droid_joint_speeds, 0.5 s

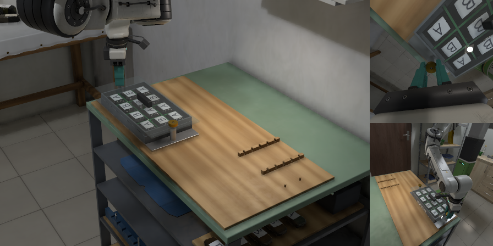R joints -28 74 -106 51 -93 68 107, 645 504 75, 0 0 -100, -43 -90 0, 25. Torso joints 494. Base. Camera 73 -993 871, 41 75 -52, 88 -47 1

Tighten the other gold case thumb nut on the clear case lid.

[0.00, 0.00, 0.00, 0.00, 0.00, 0.00, 0.06, 0.61, 0.000, 0.000, 0.000, 0.000]
